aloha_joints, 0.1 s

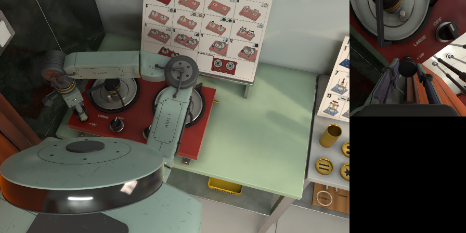R joints 1 107 -80 114 -70 92 -33, 445 366 880, 0 0 -100, -53 -85 0, 40. Torso joints 571. Base. Camera 32 -237 1918, 43 24 -87, 41 -91 -5
[0.023, 1.873, -1.391, 1.998, -1.217, 1.601, -0.574, 0.33, 0.571, 0.000, 0.000, 0.000]

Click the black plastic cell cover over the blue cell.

[0.023, 1.860, -1.413, 2.010, -1.238, 1.585, -0.568, 0.01, 0.571, 0.000, 0.000, 0.000]
